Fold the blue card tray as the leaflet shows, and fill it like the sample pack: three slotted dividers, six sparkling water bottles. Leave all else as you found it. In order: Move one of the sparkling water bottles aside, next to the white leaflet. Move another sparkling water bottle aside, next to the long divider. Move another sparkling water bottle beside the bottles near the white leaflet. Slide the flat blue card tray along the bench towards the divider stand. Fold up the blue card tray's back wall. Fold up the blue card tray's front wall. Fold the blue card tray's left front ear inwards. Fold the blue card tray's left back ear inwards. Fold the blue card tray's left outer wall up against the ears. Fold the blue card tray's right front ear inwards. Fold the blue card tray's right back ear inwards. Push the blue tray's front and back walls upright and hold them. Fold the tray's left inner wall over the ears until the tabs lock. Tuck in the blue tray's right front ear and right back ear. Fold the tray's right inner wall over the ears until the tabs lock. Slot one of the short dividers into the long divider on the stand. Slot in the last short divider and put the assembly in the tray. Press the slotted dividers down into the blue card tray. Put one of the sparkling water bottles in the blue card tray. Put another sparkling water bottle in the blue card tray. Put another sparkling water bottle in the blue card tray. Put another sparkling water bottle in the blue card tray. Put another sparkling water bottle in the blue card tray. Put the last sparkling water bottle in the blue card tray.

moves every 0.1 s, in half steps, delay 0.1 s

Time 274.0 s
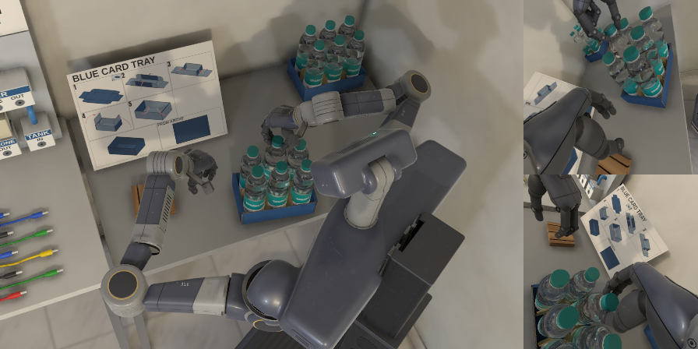C557 R532854498500600500416500555023t514524624i524561625m506562626r490543556l478542551e619828522 L483865473500600500443500418042t515482625i524425626m507425626r490460566l478461560e448822378

R502522496
R502508496
hold
R500496497
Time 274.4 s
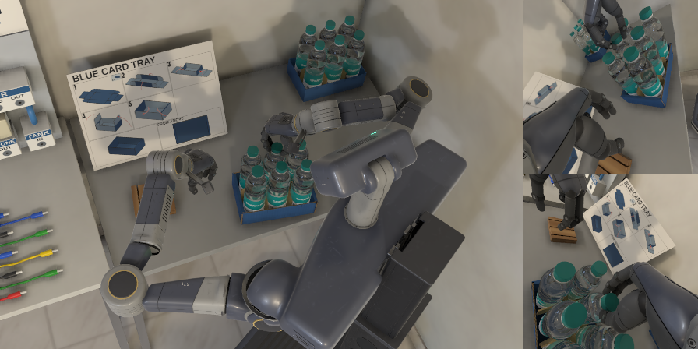C557 R532860498500600500416500555023t514524624i524561625m506562626r490543556l478542551e621832520 L483865473500600500443500418042t515482625i524425626m507425626r490460566l478461560e448822378

hold
R500498497t501515497i498493498m500492497
Rt500505499i499498499m500497499
Rt500499500i500501500m500501500
Rt500498500i501502500m500502500
Rt500497500i500503500m500503500
Rt500496500i500504500m500504500
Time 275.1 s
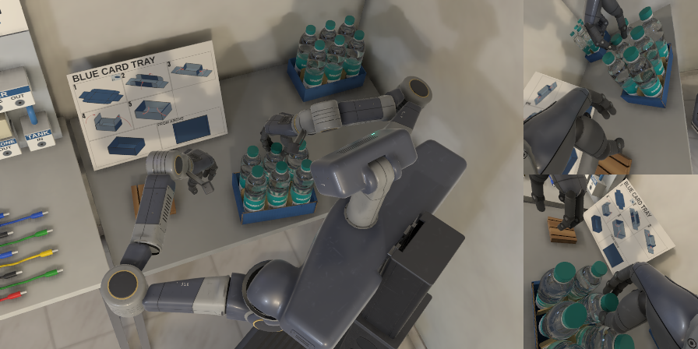C557 R532860498500600500416500555027t514521624i524563625m506564626r490543556l478542551e621832520 L483865473500600500443500418042t515482625i524425626m507425626r490460566l478461560e448822378

Rt501494500i500511500m500512499r500498504l500498504
Rt501498500i500510500m500510499r500499504l500499503
Rt501500500m500506500r500498507l501498505
Rr500499504l500500503
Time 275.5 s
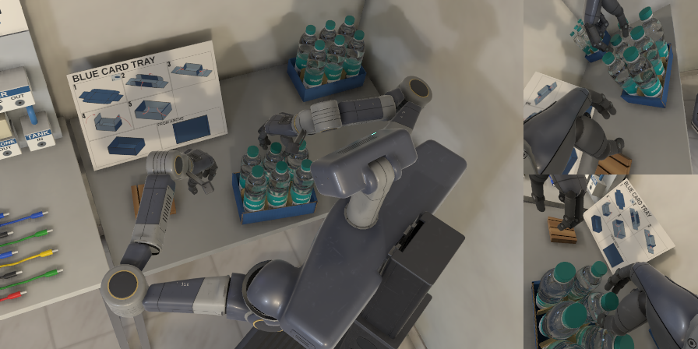C557 R532860498500600500416500555042t515517624i524574625m506575625r490542559l478541554e621832520 L483865473500600500443500418042t515482625i524425626m507425626r490460566l478461560e448822378

Rt500501500r500500503l500500503
Rm501500500r500500502l500500502
Rr500500502
R502486499r500500502l501500501
R502470499r500500502l501500501
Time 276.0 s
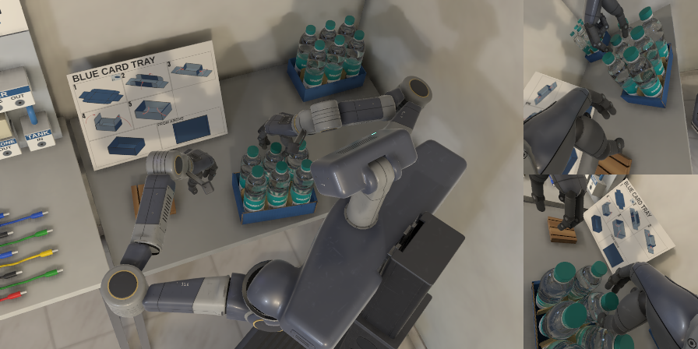C557 R532860498500600500416500555042t515518624i524575625m506575626r490541564l478540558e621832520 L483865473500600500443500418042t515482625i524425626m507425626r490460566l478461560e448822378

R500452497
R500436497t500496500i500504500m500504500l500499501
R500420497t500488500i500513500m500512500e479444512
R500414497t500480500i500520500m500520500e478438511 Le500502503
